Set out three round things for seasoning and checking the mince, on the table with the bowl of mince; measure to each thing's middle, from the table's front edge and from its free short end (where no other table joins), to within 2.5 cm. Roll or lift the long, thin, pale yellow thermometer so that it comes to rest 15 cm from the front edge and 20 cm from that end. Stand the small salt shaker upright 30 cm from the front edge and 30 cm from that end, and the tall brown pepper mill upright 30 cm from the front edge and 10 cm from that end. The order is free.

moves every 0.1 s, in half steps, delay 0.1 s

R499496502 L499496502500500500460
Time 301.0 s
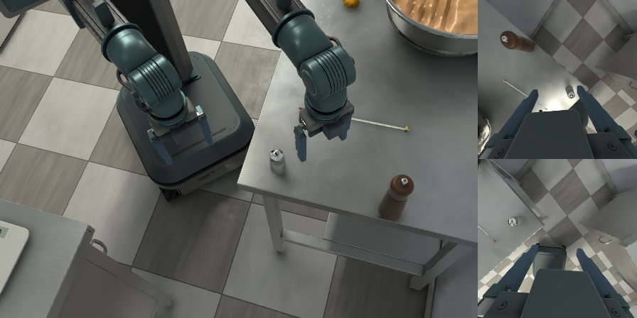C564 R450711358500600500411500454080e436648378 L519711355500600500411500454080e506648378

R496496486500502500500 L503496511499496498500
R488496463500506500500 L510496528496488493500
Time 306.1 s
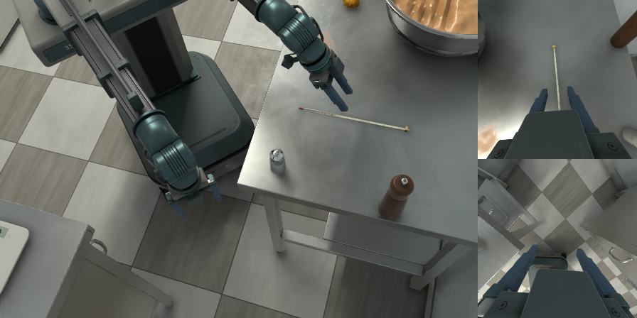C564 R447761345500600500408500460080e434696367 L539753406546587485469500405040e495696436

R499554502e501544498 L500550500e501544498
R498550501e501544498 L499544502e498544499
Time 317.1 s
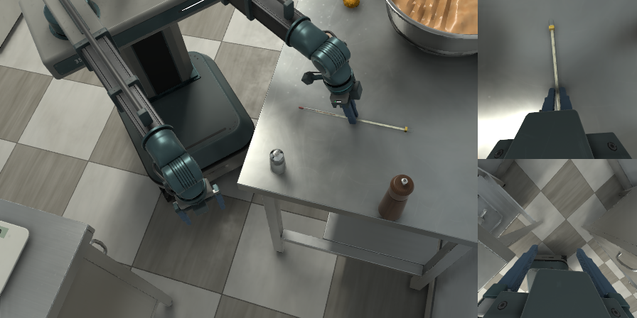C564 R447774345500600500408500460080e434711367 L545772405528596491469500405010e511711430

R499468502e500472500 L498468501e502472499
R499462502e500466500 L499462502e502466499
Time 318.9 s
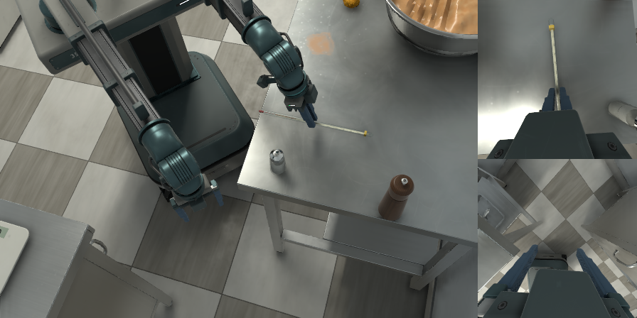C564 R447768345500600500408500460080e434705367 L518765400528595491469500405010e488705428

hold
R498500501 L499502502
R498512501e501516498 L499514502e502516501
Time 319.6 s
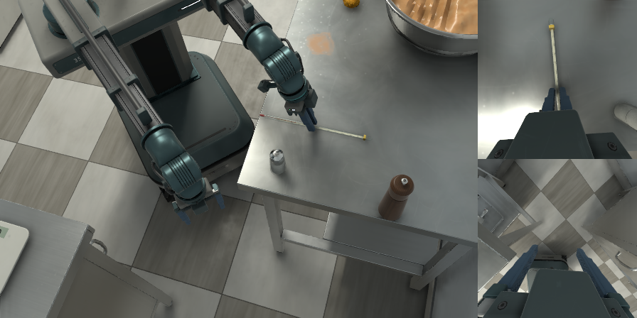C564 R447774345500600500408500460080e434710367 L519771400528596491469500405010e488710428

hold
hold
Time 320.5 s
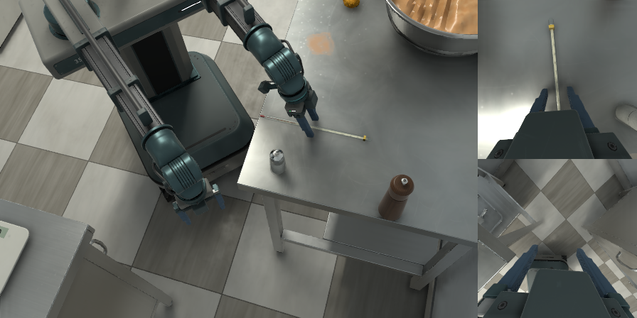C564 R447774345500600500408500460080e434711367 L519771400528596491469500405040e488711428

L494490498497504491500
L489484497493506483500
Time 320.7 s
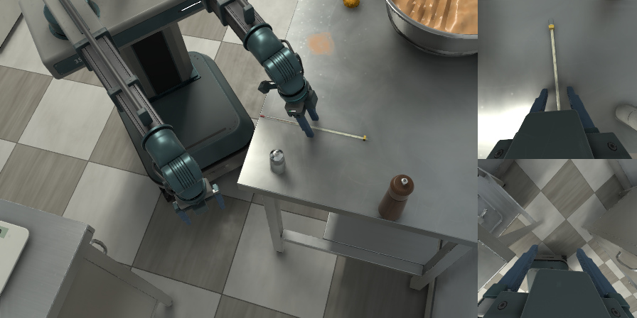C564 R447774345500600500408500460080e434711367 L519771400528595491468500405040e487711428

L476476497490510476500
L457474498490516476540
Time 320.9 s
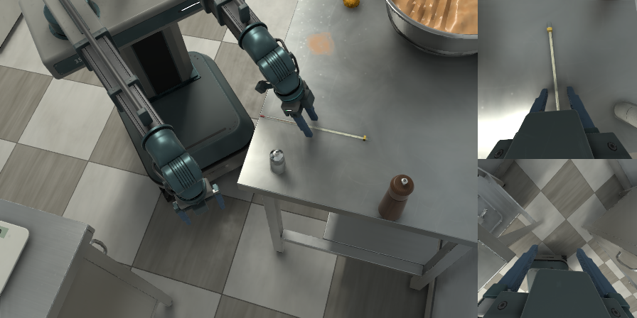C564 R447774345500600500408500460080e434711367 L518770400534593488466500406040e484711430

L434476497491524481500
L417484490493528488500
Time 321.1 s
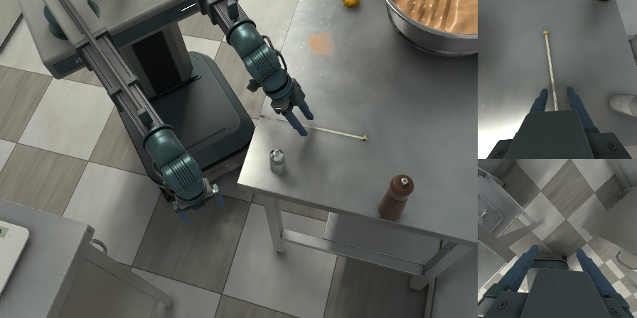C564 R447774345500600500408500460080e434711367 L513767399541589482461500408040e476711433

L406492478495532496500
L408498464498532501500
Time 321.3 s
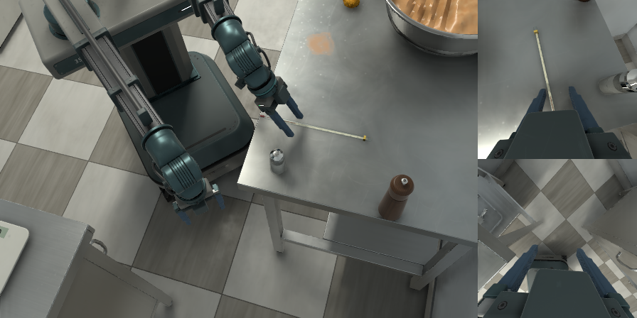C564 R447774345500600500408500460080e434711367 L505766398543587476452500412054e468711437

L421500451499530502500
L435498445502526501500
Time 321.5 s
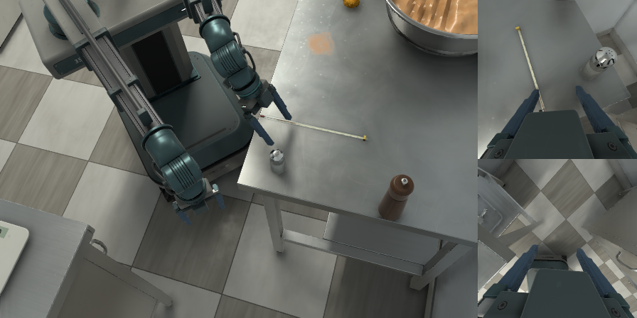C564 R447774345500600500408500460080e434711367 L495766395540587470442499419080e461711437

L452498446501520498500
L468496459500514500500
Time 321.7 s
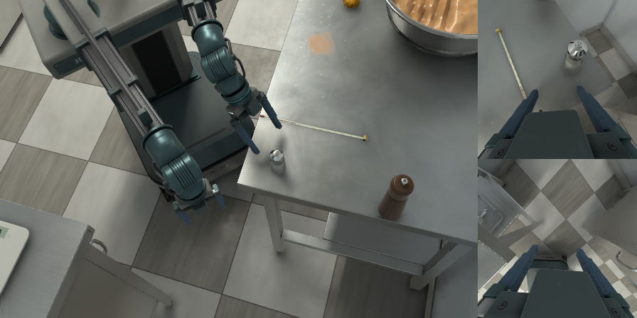C564 R447774345500600500408500460080e434711367 L488766389537587467434500425080e457711434

L485498481
hold
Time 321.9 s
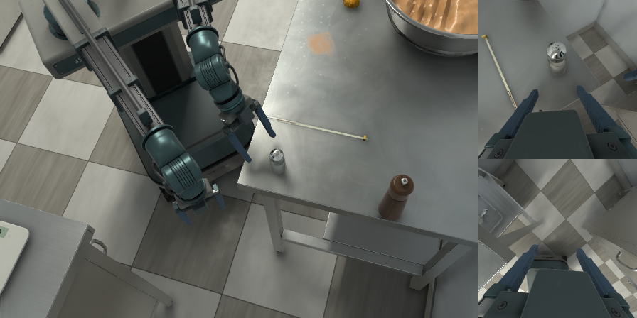C564 R447774345500600500408500460080e434711367 L484766384536587465430500429080e455711430

L499496502
hold
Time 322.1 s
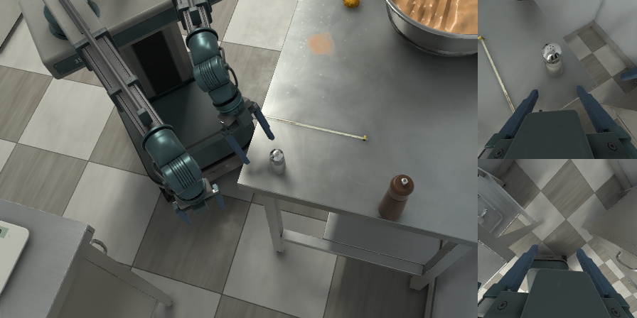C564 R447774345500600500408500460080e434711367 L484766383535587465430500429080e455711430

L509496492
L526496475
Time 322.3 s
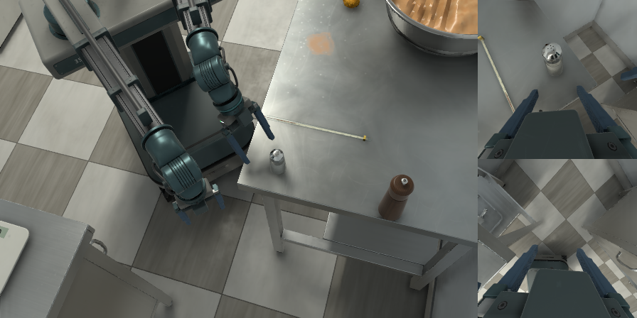C564 R447774345500600500408500460080e434711367 L484766383535587465430500429080e455711430

L543496461
L549496454
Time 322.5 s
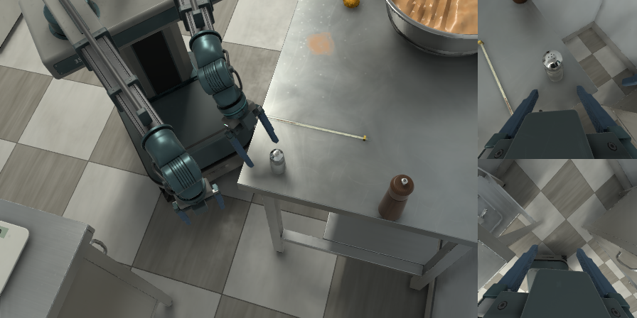C564 R447774345500600500408500460080e434711367 L487766379535587465430500429080e457711427

L546496457501500498478
L538496465
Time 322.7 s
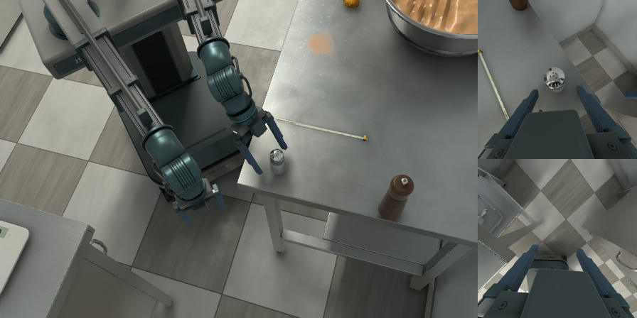C564 R447774345500600500408500460080e434711367 L493766374535587465430500429080e462711422

L523496478
L511496491498500499500
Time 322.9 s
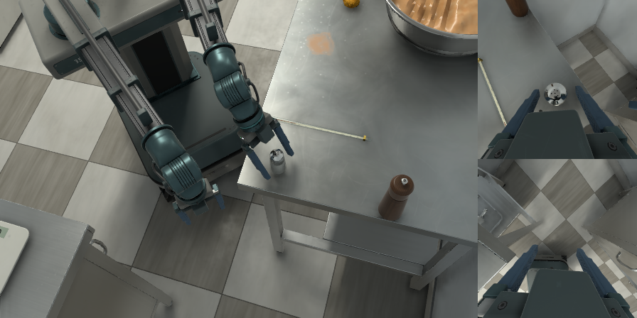C564 R447774345500600500408500460080e434711367 L496766371535587465430500429067e466711418

hold
hold
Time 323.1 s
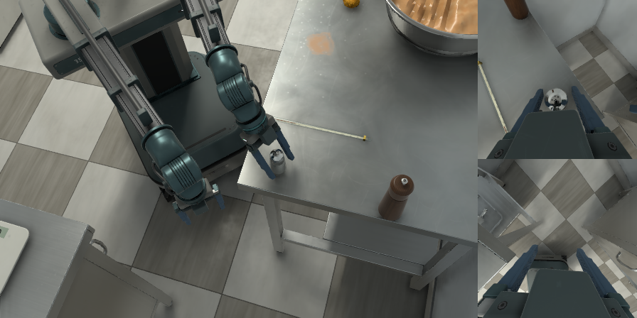C564 R447774345500600500408500460080e434711367 L497766370535587465430500429058e467711416

L498496501500500500460
L498498501500500500460
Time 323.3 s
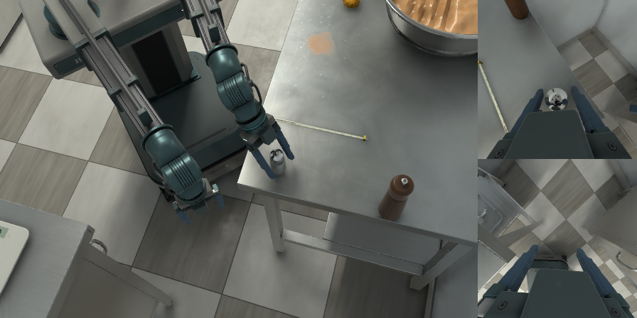C564 R447774345500600500408500460080e434711367 L497766370535587465430500429050e467711417

L499498502500500500460
L499498502500500500490
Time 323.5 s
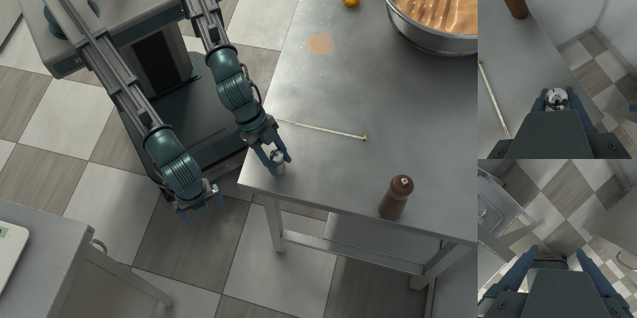C564 R447774345500600500408500460080e434711367 L497766370535587465430500429037e467711416

L500492500497500497490
L500484500492500491490
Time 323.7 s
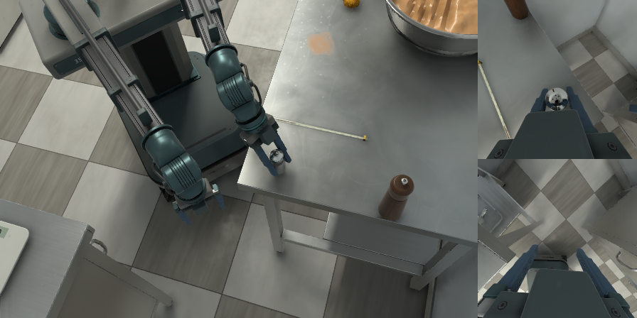C564 R447774345500600500408500460080e434711367 L497766370536587465430500429037e467711416

L502474499486500485500
L503462497480500482500
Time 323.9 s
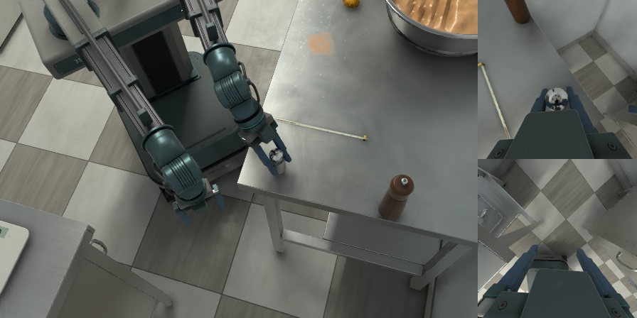C564 R447774345500600500408500460080e434711367 L497764370539584462430500429037e466711418

L502462499480500482500
L500476500
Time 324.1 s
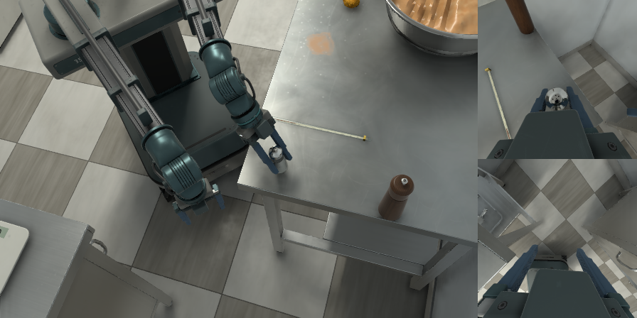C564 R447774345500600500408500460080e434711367 L498760369544578456430500429037e463711421

hold
hold
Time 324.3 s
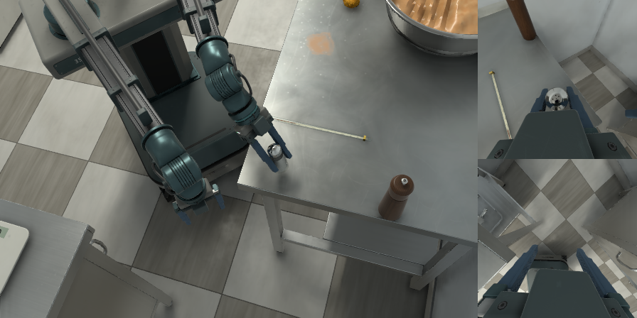C564 R447774345500600500408500460080e434711367 L498759369547575454430500429037e461711423

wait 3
L501496502
hold
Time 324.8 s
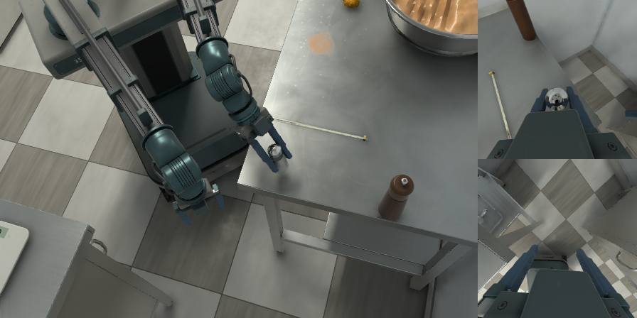C564 R447774345500600500408500460080e434711367 L498759369547575454430500429037e461711423

hold
hold
L520496516
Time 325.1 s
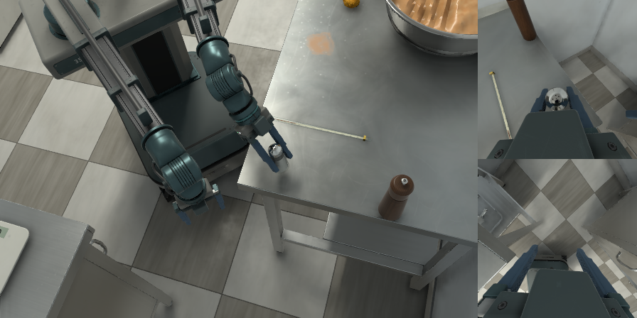C564 R447774345500600500408500460080e434711367 L498759369547575454430500429037e462711423

L545494532
L572494547498500499500
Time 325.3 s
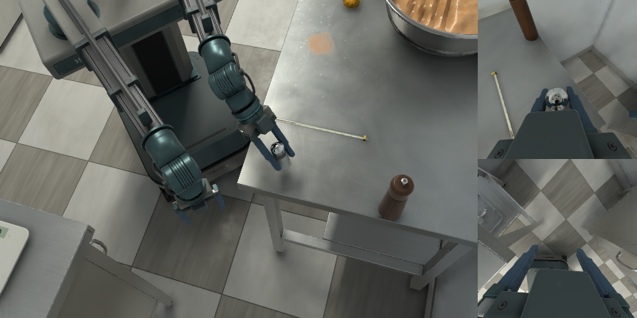C564 R447774345500600500408500460080e434711367 L501759371547575454430500429037e463711424

L588494556
L594494562499498498500
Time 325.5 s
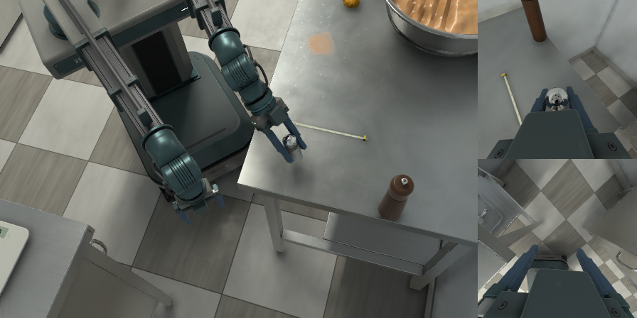C564 R447774345500600500408500460080e434711367 L510758376547575453429499429037e468711428

L594494562
L595496560
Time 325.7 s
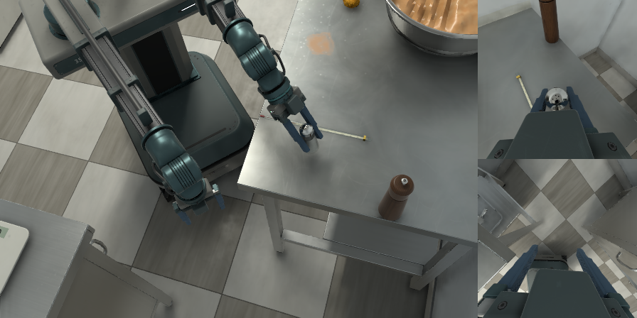C564 R447774345500600500408500460080e434711367 L520758383547575453430500429037e476711434

L597496558
L595498558
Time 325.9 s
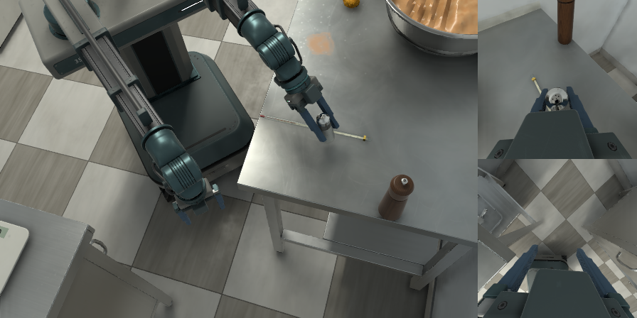C564 R447774345500600500408500460080e434711367 L530758389547575453430500429037e484711439

L597498558
L597498558
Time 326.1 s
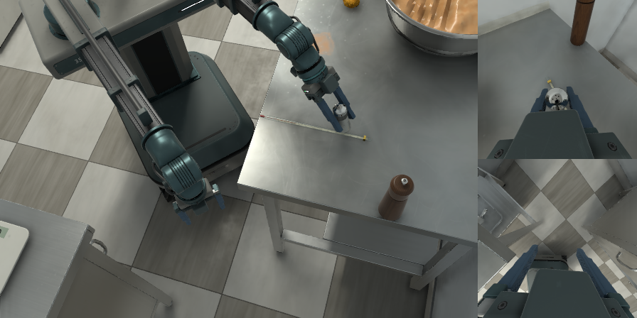C564 R447774345500600500408500460080e434711367 L541758395547575453430500429037e493711443

L595500558502498501500
L590506554505498504500
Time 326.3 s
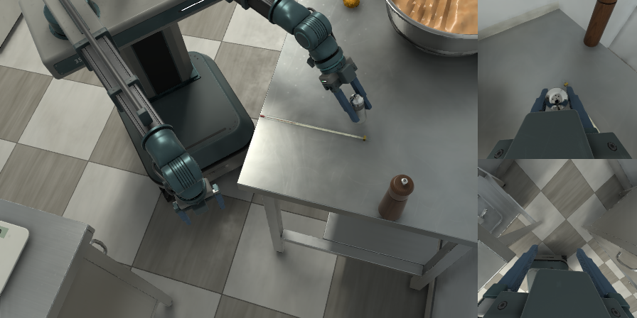C564 R447774345500600500408500460080e434711367 L551758402547575453430500429037e501711448

L579514549510500509500
L547524533514500515500
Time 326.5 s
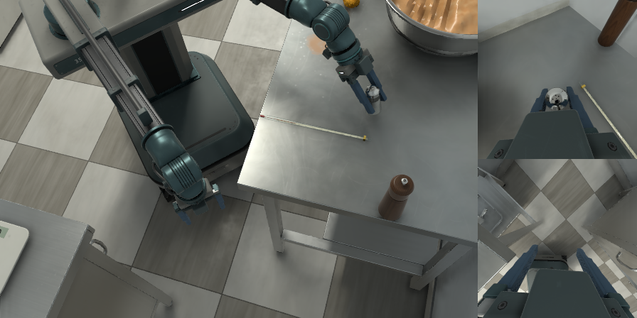C564 R447774345500600500408500460080e434711367 L561760407546577455430500428037e510711451

L516528517518500518500
L498522506516500515500
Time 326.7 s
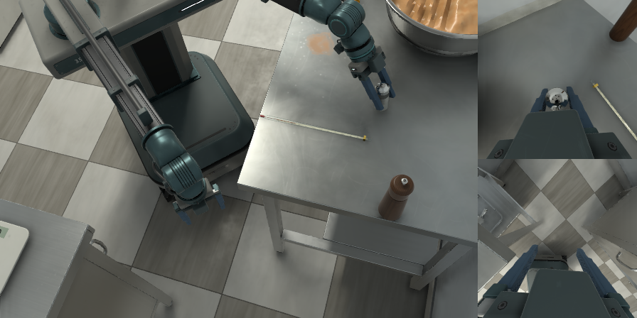C564 R447774345500600500408500460080e434711367 L565763410541582460430499429037e518711452

L495514503512500510500
hold
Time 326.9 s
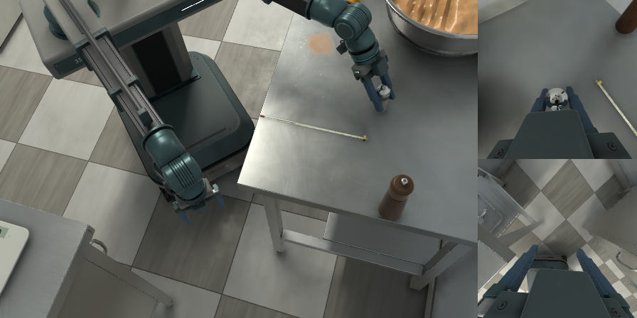C564 R447774345500600500408500460080e434711367 L565765410536586464430500429037e522711449

hold
L498498501
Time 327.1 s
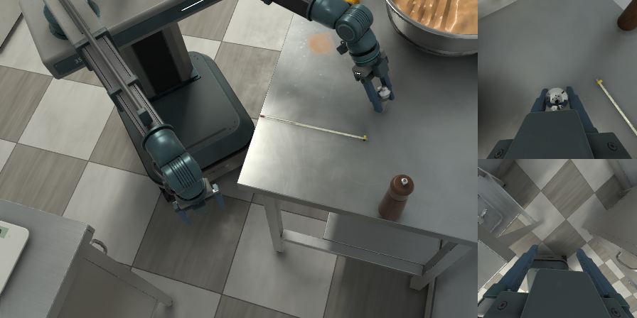C564 R447774345500600500408500460080e434711367 L565766410536587465430500428037e522711448

hold
L498500501501500502540
L498500501501500502540
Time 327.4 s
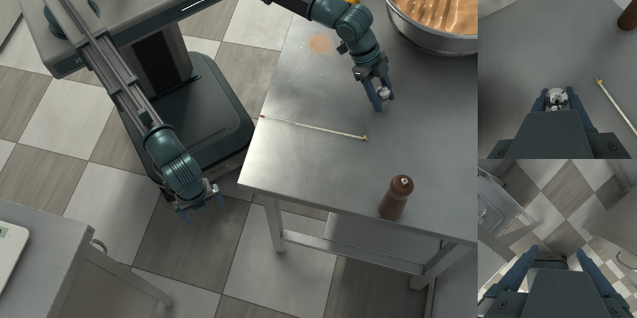C564 R447774345500600500408500460080e434711367 L565766410536587465430500428037e522711448

L498498501500500500540
L498498501500500500540
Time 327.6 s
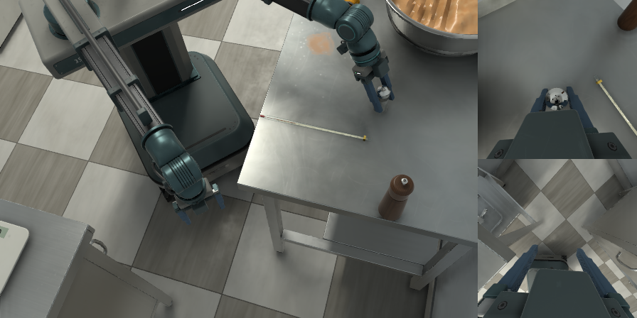C564 R447774345500600500408500460080e434711367 L565766410535587465430500428037e523711448

L498498501500500500540
L499498502500500500533
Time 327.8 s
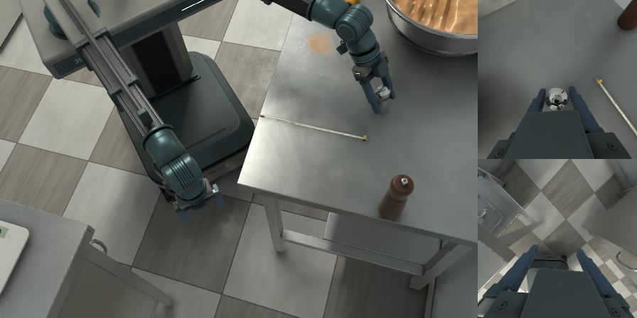C564 R447774345500600500408500460080e434711367 L565766410535587465430500428054e522711448

hold
hold
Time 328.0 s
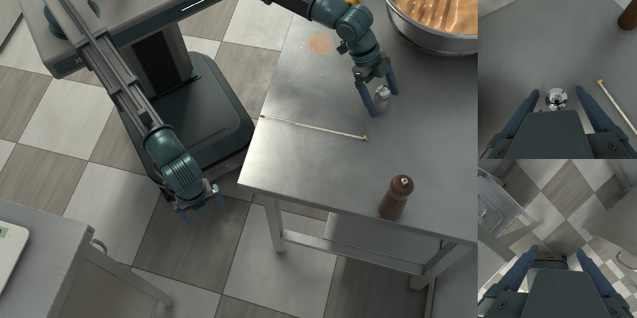C564 R447774345500600500408500460080e434711367 L565766411535587466430500428077e522711448

L501496496
L511492478497504497500
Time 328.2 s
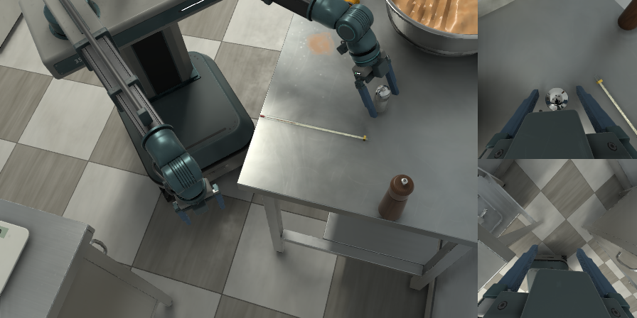C564 R447774345500600500408500460080e434711367 L565766411535587466430500428080e523711448

L522484454492510493500
L517476424484518489500
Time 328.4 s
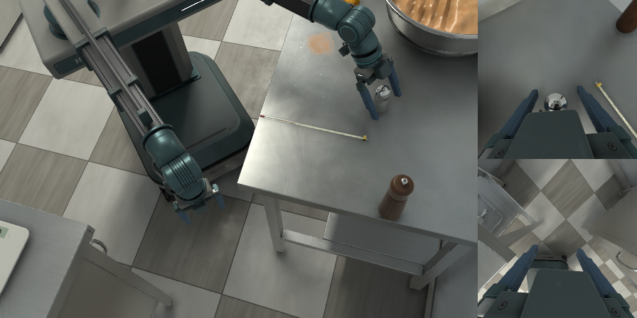C564 R447774345500600500408500460080e434711367 L566765407536586464429500430080e523711447

L503468401481522488500
L482464392479524487500
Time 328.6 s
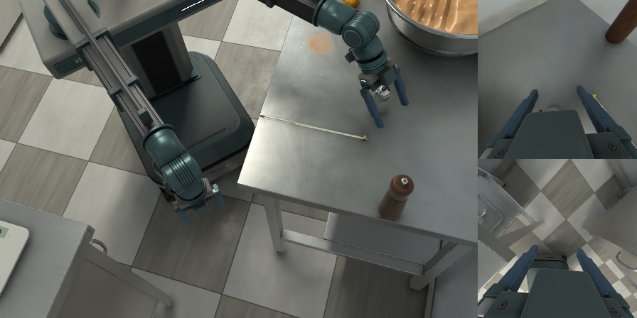C564 R447774345500600500408500460080e434711367 L568763398536582456424499435080e526711444

L467464394479524487500
L460464398481522488500
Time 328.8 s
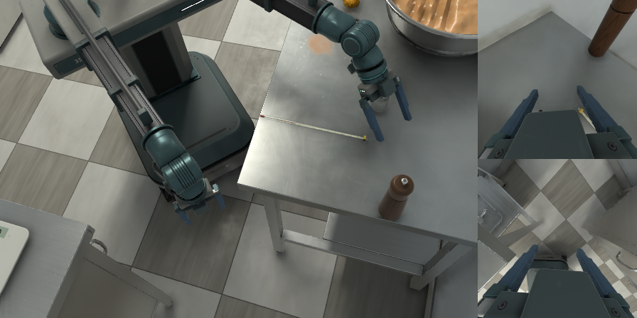C564 R447774345500600500408500460080e434711367 L566760386535577447418498442080e525711438

L460464398481520488500
L463462401481520488500
